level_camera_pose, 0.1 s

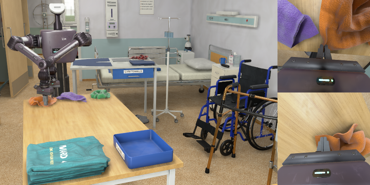R -669 669 2097, -2 100 1, -95 -2 33, 0. L -672 674 2301, 0 100 0, -94 0 -34, 4. Base. Camera 1530, 0 27 96, 100 0 0
R333667774498600501405498533000 L332668825500600500406500466004 B500500500

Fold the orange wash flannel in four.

R333665774498600501406497533039 L332669825500600500406500466000
